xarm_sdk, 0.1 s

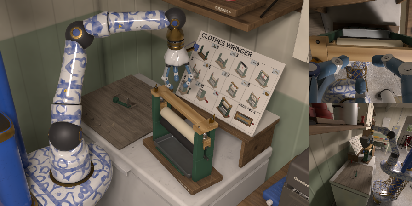R 483 -110 361, 6 -3 -100, -60 -80 -1, 43, tips 0 -30 146, 26 14 146, -26 15 146. Base. Camera -419 -987 1121, 55 62 -56, 74 -67 -1
arm.set_servo_cartesian([482.8, -110.3, 361.1, -179.4, -3.6, -37.1])
arm.set_gripper_position(258)
arm.move_thumb(0.0, -29.6, 146.3)
arm.move_index(26.0, 14.5, 146.4)
arm.move_middle(-25.5, 14.7, 146.3)
base.move(0.0, 0.0, 0.0)

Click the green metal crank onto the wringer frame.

arm.set_servo_cartesian([486.7, -37.9, 350.9, -179.6, -4.6, -30.5])
arm.set_gripper_position(261)
arm.move_thumb(0.0, -30.1, 146.1)
arm.move_index(25.7, 14.3, 146.3)
arm.move_middle(-25.3, 14.9, 146.4)
